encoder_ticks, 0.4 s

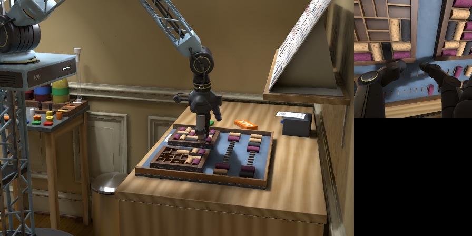R joints 18 52 28 97 -21 34 -75, 761 75 89, 2 17 -98, -6 98 17, 28, tips 0 -27 176, 30 123 158, 0 24 178, -30 124 158. Torso joints 603. Camera 1169 -1505 616, -30 92 -27, 95 31 1
2249,2645,2365,3157,1805,2437,1191,28,0,-27,176,30,123,158,0,24,178,-30,124,158,603

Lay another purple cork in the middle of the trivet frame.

2128,2713,2330,2969,1781,2482,1240,28,0,-28,176,30,123,158,0,24,178,-30,124,158,603
